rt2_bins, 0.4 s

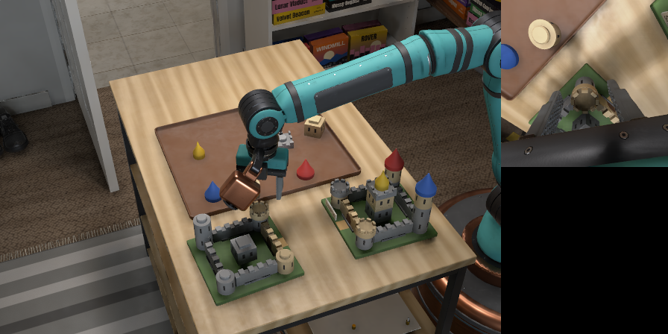R 802 1 99, 0 0 -100, -90 44 0, 62. Camera 1100 1084 1165, -18 -73 -66, -96 27 -4

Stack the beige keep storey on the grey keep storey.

0 79 69 127 128 128 117 110
